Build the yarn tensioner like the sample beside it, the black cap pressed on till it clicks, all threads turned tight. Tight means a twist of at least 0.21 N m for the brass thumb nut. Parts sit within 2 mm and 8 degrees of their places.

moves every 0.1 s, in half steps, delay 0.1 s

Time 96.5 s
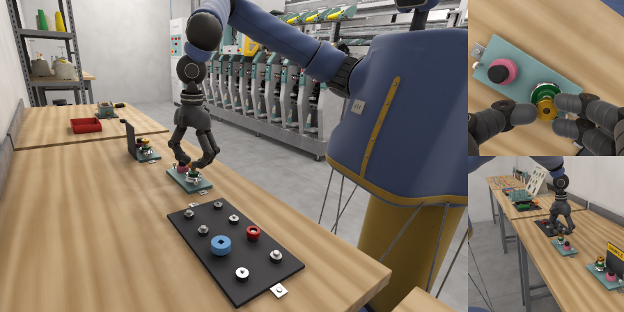C521 R470577426499600500584501446016t500479658i515518661m485518660e485455527

R506500499500596500500
R504500498500596500500e491524505
R504500498502596501500
R504500498502596501500
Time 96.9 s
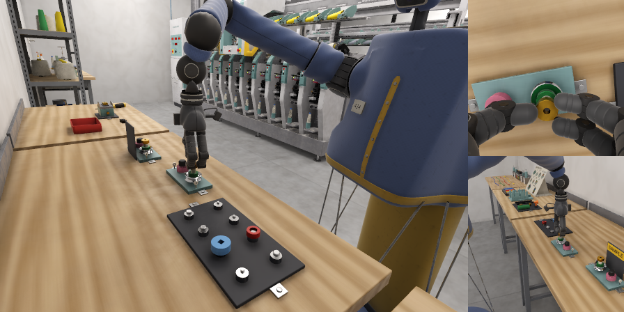C521 R470577426500600500518500402016t500479658i515518661m485518660e482461529

R504500498500596500500e489526507
R504500498499596502500
R504500498499596502500e494520505
R504500498500594500500
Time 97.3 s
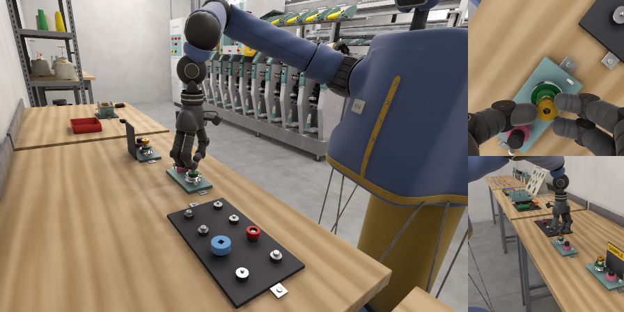C521 R470577426499600500455500411016t500479658i515518661m485518660e481465530

R504500498500580500500e501498496
R504500498500560500500e513466490
R504500498500534500500
Re504490498
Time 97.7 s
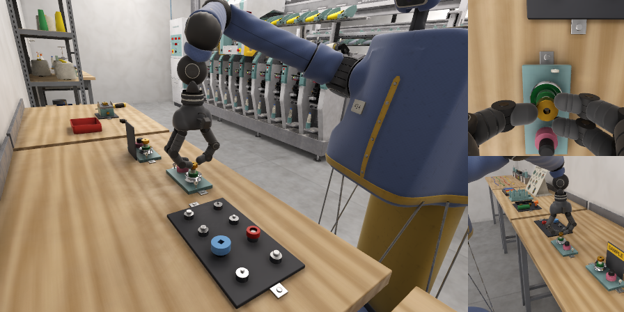C521 R470577426500600500412500453016t500479658i515518661m485518660e482463529

hold
hold
R503498500500500500500
hold
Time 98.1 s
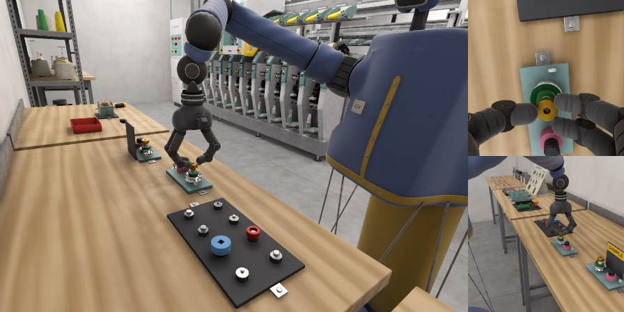C521 R470577426500600500409500458016t500479658i515518661m485518660e483461529

hold
hold
R503498500500500500500
hold
hold
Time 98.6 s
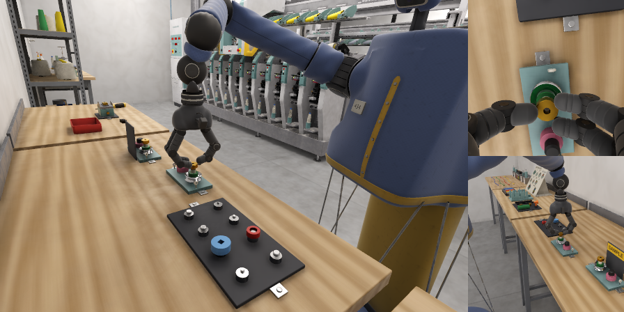C521 R470577426500600500409500458016t500479658i515518661m485518660e483461529

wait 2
R504498498502488501500t500508496i500492496m500493496
R504500498502474501500t500499500i500499500m500499500
R504500498500456500500t500498500i500501500m500501500
R503500500500436500500t500497500i500503500m500503500e504490498
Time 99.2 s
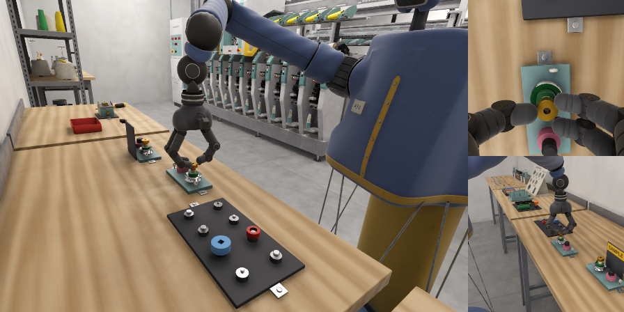C521 R470577426499600500415500447017t500479658i515519661m485518660e483460529

R503498500500418500500t500496500i500504500m500504500
R502496497500408500500m500503500e508480493
R501498498500404500500t500499500
R501498498500404500500i500501499e509480492
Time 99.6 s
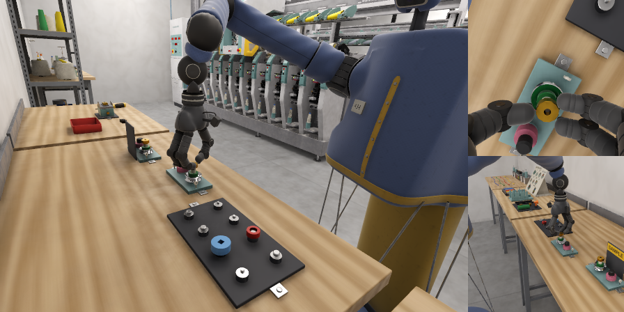C521 R470577426499600500463500407025t500475658i515522661m485522660e485456528

R501498498501404498500
R501496498501404498500e510480490
R501496498500406500500
R503496500500404500500e511478493
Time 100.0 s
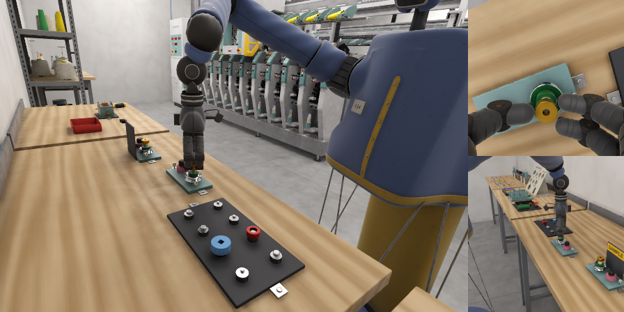C521 R470577426500600500535500406025t500475658i515523660m485522660e487451525

R503496500500404500500
R502498497500404500500e511478489
R502500497500404500500
R501496498500404500500e511476489
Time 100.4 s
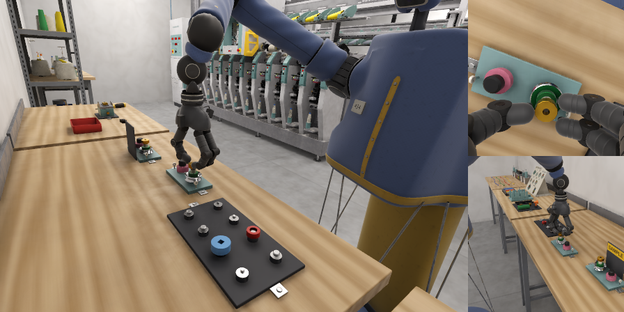C521 R470578425500600500589500454025t500475658i515523660m485522660e490445523

R501496498500404500500
R504498498500406500500e513478487
R503498500500404500500
R502496497500404500500e514478485
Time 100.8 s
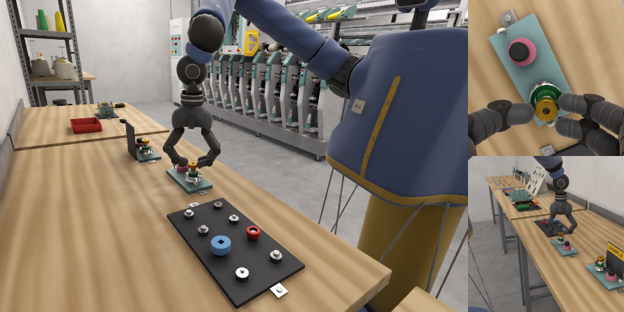C521 R470577425500600500599500517025t500475658i515523660m485522660e492440521

R501496498500404500500
R504496498500404500500e515476484
R504498498500404500500
R503498500500406500500e515478481
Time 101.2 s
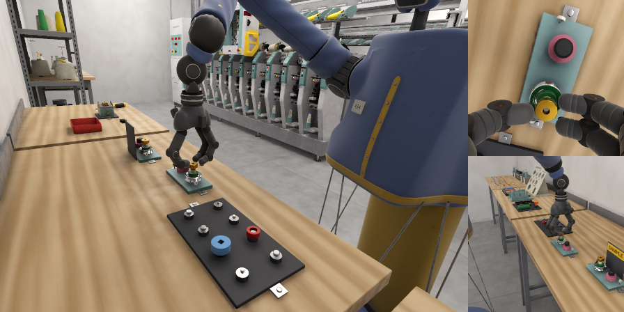C521 R470577425499600500553500585025t500475658i515523660m485522660e497433516

R503498500501404498500
R501496498500404500500e519478479
R501496498500406500500
R503498500500404500500e519478479
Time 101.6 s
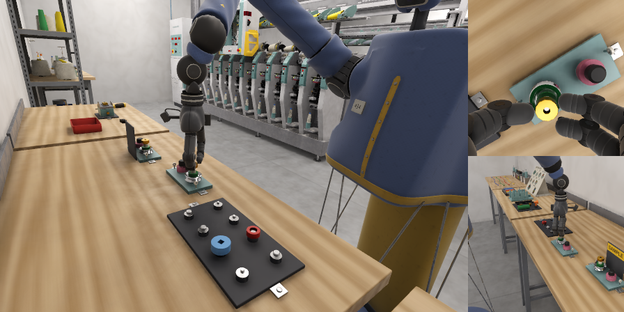C521 R470577425499600500482499598025t500475658i515523660m485522660e502427511

R503498500498406499500
R504498498498404499500
R503496500500406500500e519478472
R503496500500404500500
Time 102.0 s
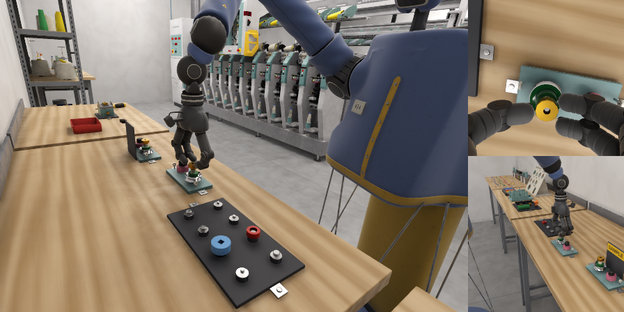C521 R470577425500600500421500561025t500475658i515523660m485522660e506422506

R504496498500410500500
R503498500500424500500e493508502
R502498501500446500500e477524523
R502500501500474500500
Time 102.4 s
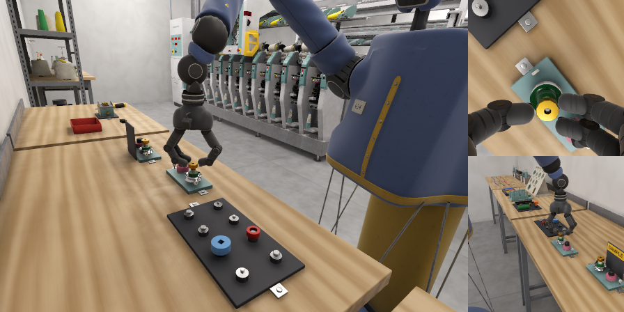C521 R471577425500600500400500503025t500475658i515523660m485522660e507421506

hold
hold
hold
R501498498500510500500t500505500i500495500m500495500e478524518
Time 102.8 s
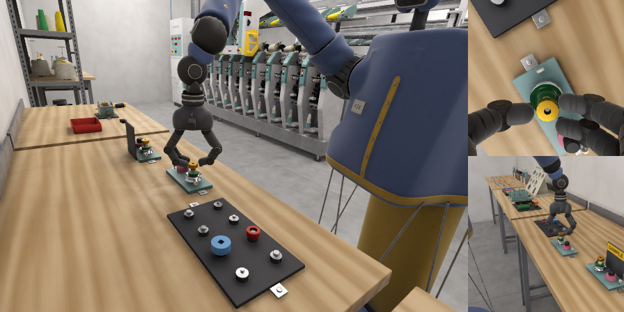C521 R471577425499600500400499496025t500475658i515523660m485522660e507421506

R500498500500522500500e460544538
R500498500500542500500t500505500i500495500m500495500e450560547
R502498497500562500500t500499500i500500499m500501500
R502498497502578501500t500502499i500498499m500499499
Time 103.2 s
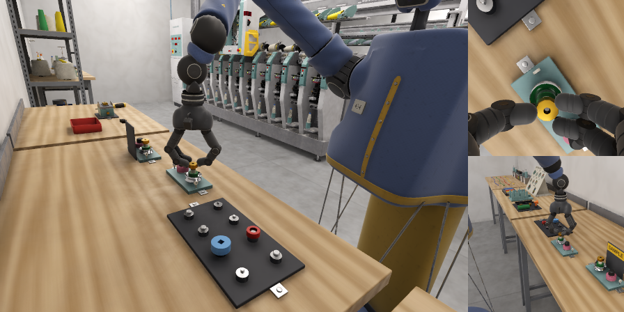C521 R470577425500600500402500521017t500479659i515519660m485518660e499431515

R504498495502590501500i500497499m500498499
R502498497500596500500t500503499
R501500498500596500500t500503499m500497499
R503500500502594501500t500504498i500496498m500496498
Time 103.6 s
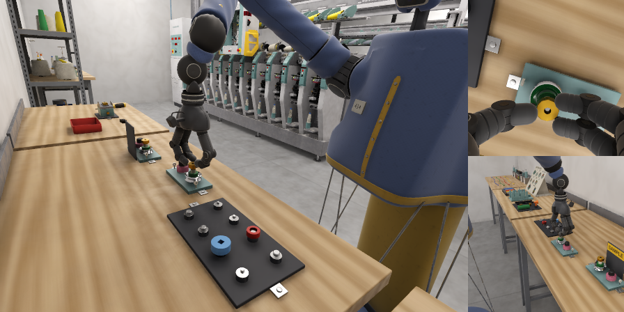C521 R470577425500600500438500579017t500479658i515519660m485518660e494438519

R503500500502596501500e483528512
R503500500500598500500t500505498i500496498m500496498
R503500500500596500500i500495498m500495498
R503500500502594501500e484528508
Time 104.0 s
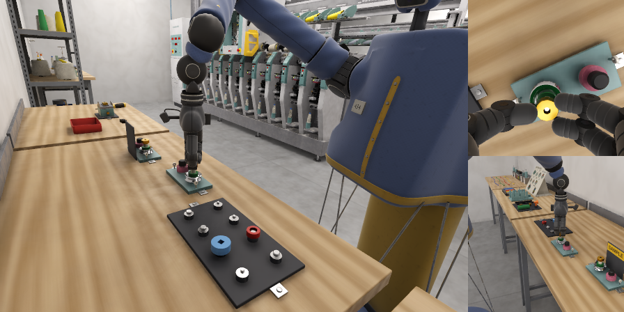C521 R470577425500600500507500600017t500479658i515518660m485518660e490444523

R503500500502594501500t500506498
R503500500500596500500t500507497i500494497m500494497e484528511
R503500500500596500500
R503500500502596501500
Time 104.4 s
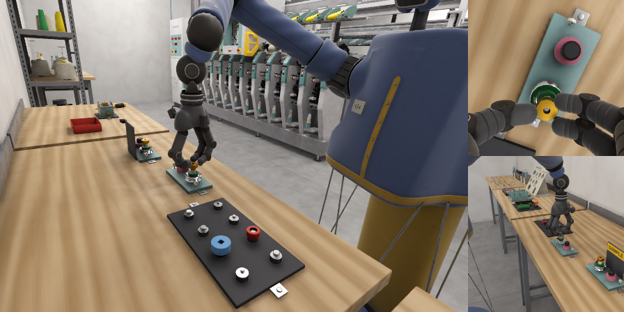C521 R470577425500600500572500569017t500479658i515518660m485518660e488449525

R503500500502594501500t500508496i500493496m500493497e487528507
R504500501500592500500e492520507
R504500501500590500500t500509496i500492496e498508503
R504500501502586501500
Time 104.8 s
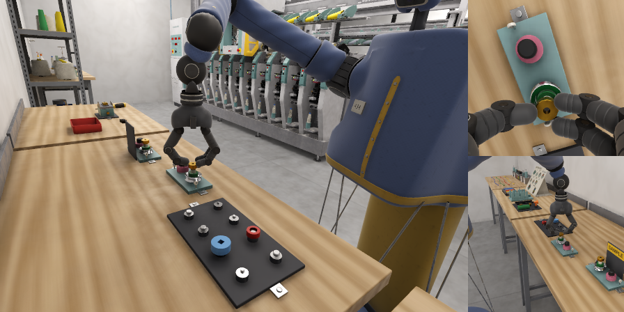C521 R470577425500600500599500513017t500479658i515518660m485518660e486453526

R504500501502588501500t500510495m500492496e491520505
R504500501500592500500
R504500501500596500500t500511494i500491495m500491495e488526509
R506500499500596500500
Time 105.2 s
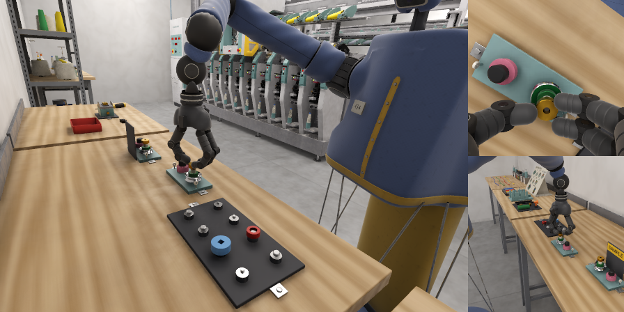C521 R470577426500600500579500439017t500479658i515518660m485518660e484457528

R506500499502594501500
R506500499502596501500t500513494i500490495m500490495e489524507
R506500499499596502500
R506500499499596502500e491524508
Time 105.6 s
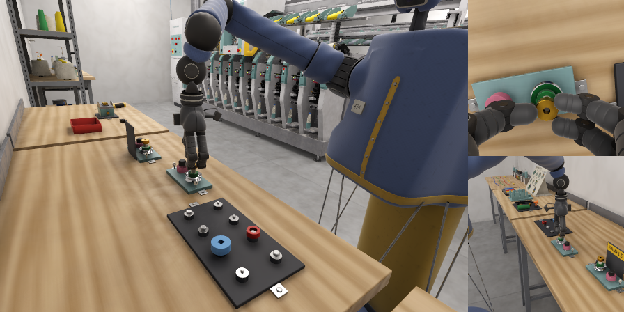C521 R470577426500600500526500404017t500479658i515518660m485518660e483461529

R506500499500596500500t500514493i500488494m500488494
R505500496500596500500
R505502496500596500500e492522501
R505502496500594500500t500515492i500487493m500487493
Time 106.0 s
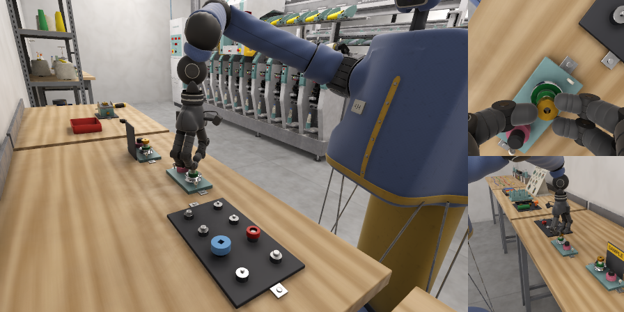C521 R470577426499600500447500415016t500479658i515518661m485518660e481466531

R505502496500580500500e502494494
R504500498500560500500e513464490
R504500498502534501500e510470490
hold
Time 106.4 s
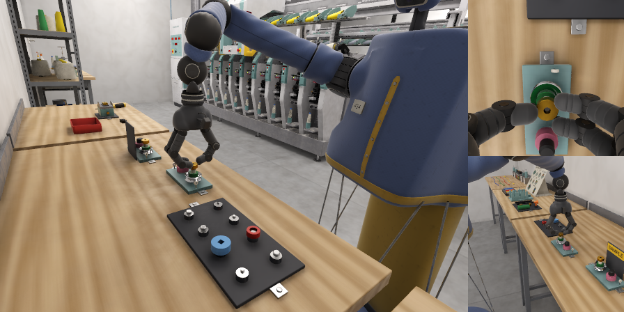C521 R470577426499600500411500455016t500479658i515519661m485518660e482462529

R504500498500502500500t500513492
Rt500515492
hold
R503498500500500500500
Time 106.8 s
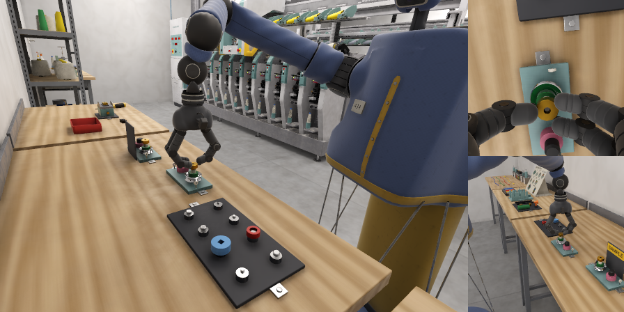C521 R470577426499600500409500458016t500480658i515519661m485518660e482461529

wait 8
R504500498500488500500t500508496i500493496m500493496
R504500498500476500500t500500499i500499500m500499500
R504500498500458500500t500498500i500501500m500501500
R504500498500438500500t500497500i500503500m500503500e504490495
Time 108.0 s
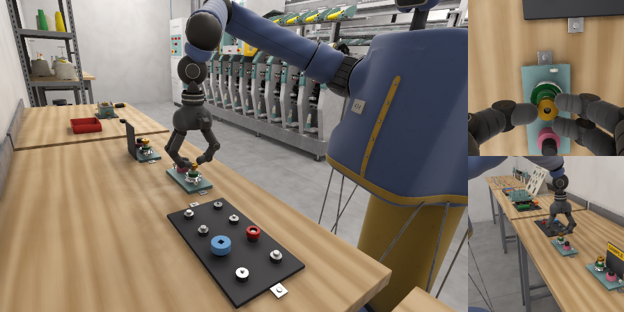C521 R470577426499600500415499447017t500479658i515519661m485518660e482461529

R502500497500420500500t500496500i500504500m500504500
R502498497500410500500t500497500e508482493
R501498498500404500500m500502500
R501496498500404500500e508480493
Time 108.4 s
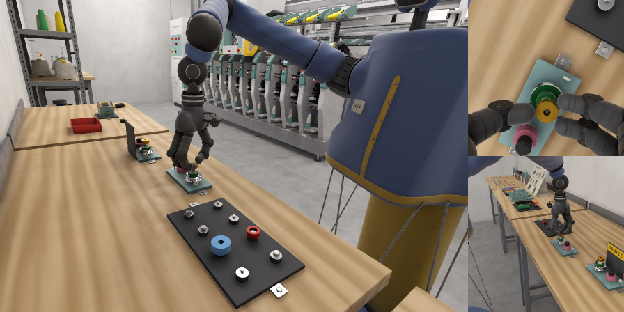C521 R470578426500600500463500407024t500475658i515523661m485522660e484457528

R502496501500404500500t500500501
R503498500500404500500e510480490
R501500498500404500500i500500499
R500496497500406500500
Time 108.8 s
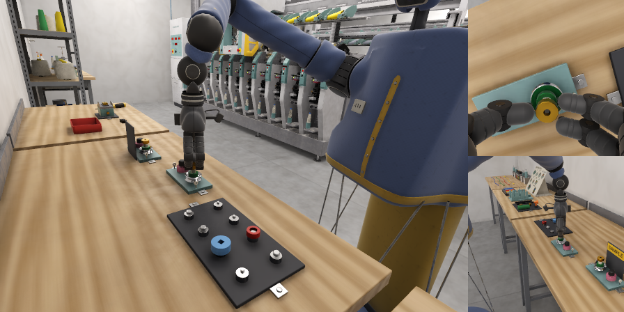C521 R470578426500600500536500407025t500475659i515523661m485523660e487451526

R501496498500404500500e510478487
R503498500500404500500
R504496498500406500500e511478486
R502498497500404500500
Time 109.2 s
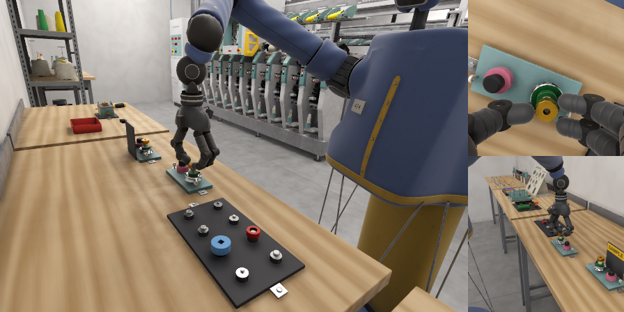C521 R470578426500600500585500447025t500475659i515523660m485523660e489447524

R502496497500404500500e512476484
R503498500500404500500
R502498497500404500500
R501498498500406500500e515478484
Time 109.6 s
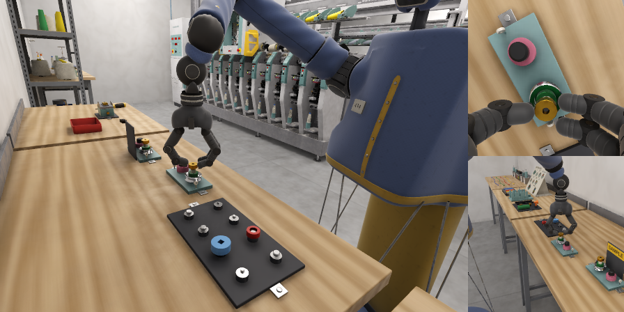C521 R470578425500600500596500527025t500475659i515523660m485523660e492440520

R503496500500404500500
R504496498500404500500
R504498498500406500500e514476483
R502498497500406500500
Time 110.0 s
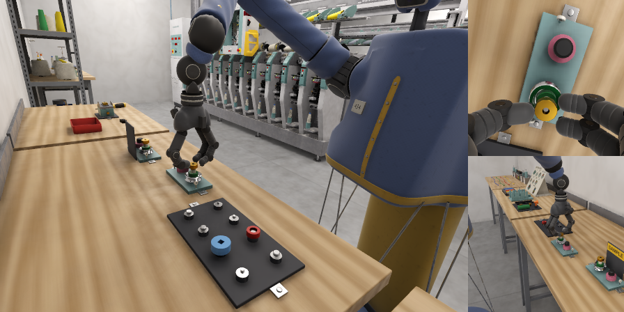C521 R470578425500600500553500585025t500475659i515523660m485523660e496434516

R503496500500404500500e516476482
R503498500500404500500
R503496500500404500500e518478481
R503496500500404500500
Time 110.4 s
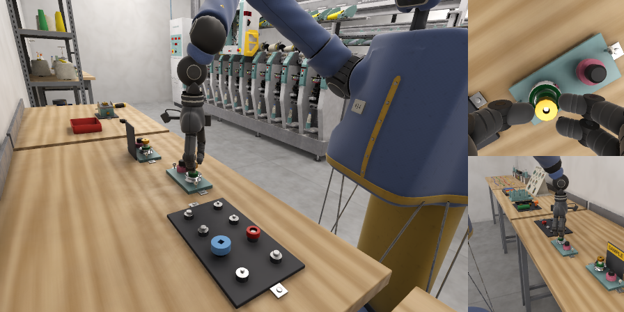C521 R470578425499600500482499598025t500475659i515523660m485523660e501428512

R502496497498404499500e519478479
R503498500498404499500
R502498501500404500500
R503496500500404500500e521478470
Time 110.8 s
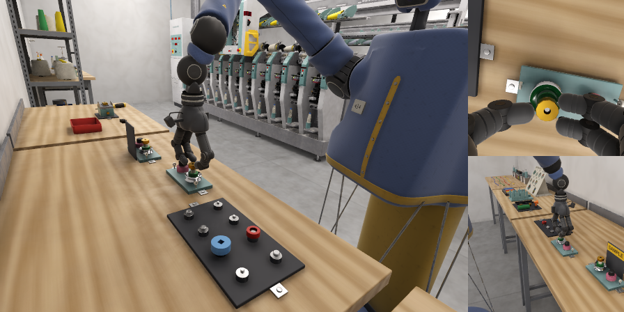C521 R470578425500600500427500568025t500475659i515523660m485523660e504424509

R503498500500410500500e516484477
R503498500500424500500e492508504
R503498500500446500500e476526522
R500498500500474500500
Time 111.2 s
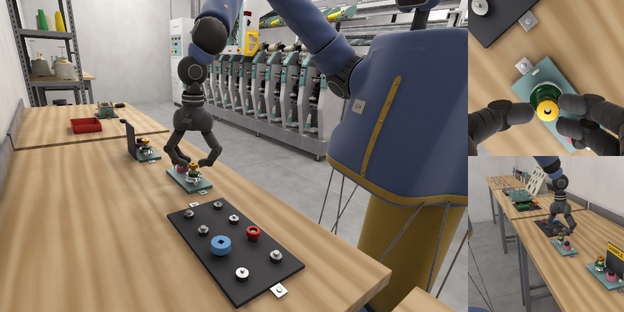C521 R471578425500600500400500503025t500475659i515523660m485523660e506422507

hold
R505496496
hold
hold
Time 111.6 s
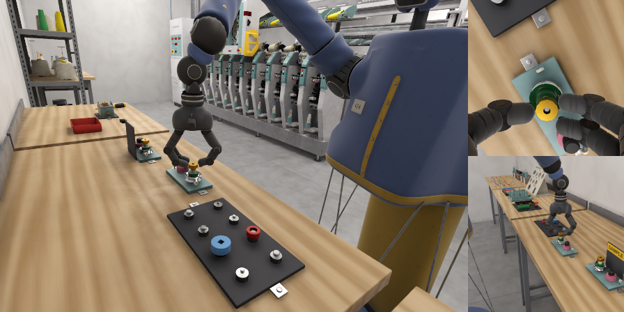C521 R471578425500600500400500496025t500475659i515523660m485523660e505422507

R501498498500510500500t500502500i500499500m500498500e479524517
R501498498500522500500t500505500i500495500m500495500e465540531
R500500500500542500500t500505500m500495500e462548536
R501498498502562501500t500504500i500495500m500495500
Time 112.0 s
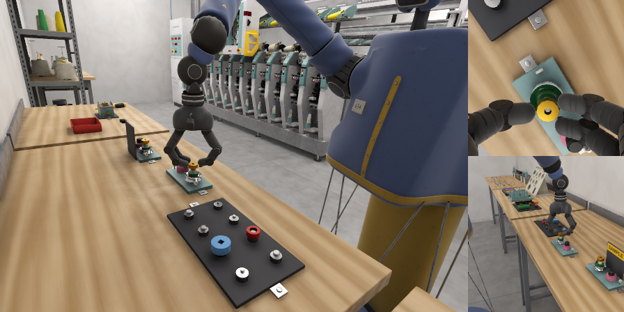C521 R470578425500600500400500509019t500478659i515520660m485520660e500429513

R501498498502578501500t500501498i500498499m500498498
R502498497500592500500t500502497m500498498
R502498497500598500500t500504497i500496498m500497498
R501498498502598501500t500504499m500496499
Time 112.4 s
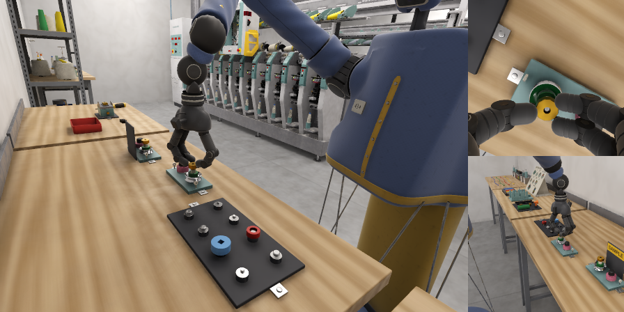C521 R470578425500600500425500566017t500479658i515519660m485518660e495436518

R501498498502598501500e480530512
R501500498499596502500t500505499i500495498
R501500498499594502500t500506498m500495498e483528515
R500500500502594501500i500494497
